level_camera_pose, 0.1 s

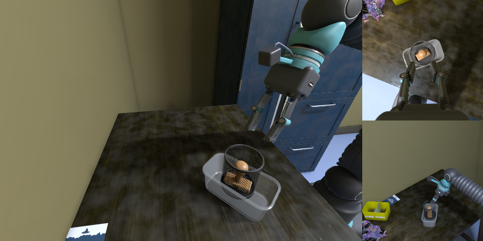R 164 204 290, -39 89 -23, -50 0 86, 36. Camera 394, -1 52 85, 100 3 0
R541551322461589477450500586036

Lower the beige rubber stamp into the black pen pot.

R543550324459588477450500586076
